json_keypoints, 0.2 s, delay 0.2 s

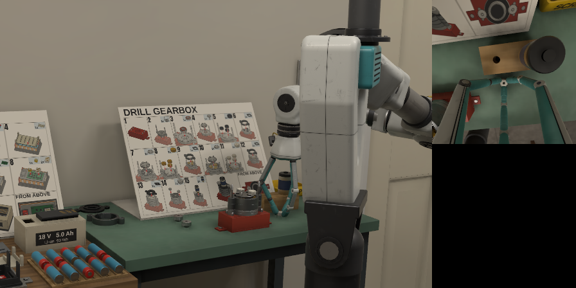R 214 -550 12, 4 -3 -100, -98 -21 -3, 13, tips 0 -13 199, 11 6 200, -12 7 199. Base. Camera -153 1188 500, 30 -94 -18, -95 -31 4
{"arm": {"points": [208.9, -545.8, 132.2, 230.0, -546.1, 12.9, 197.4, -553.1, 11.8], "thumb": [0.0, -13.2, 198.9], "index": [10.9, 6.3, 199.6], "middle": [-11.7, 6.9, 199.3]}, "base": [0.0, 0.0, 0.000]}

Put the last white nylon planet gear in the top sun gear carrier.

{"arm": {"points": [210.8, -541.4, 170.7, 225.0, -544.1, 51.2, 205.3, -547.9, 50.6], "thumb": [0.0, -9.9, 197.6], "index": [5.7, 2.7, 197.5], "middle": [-6.3, 4.1, 197.6]}}
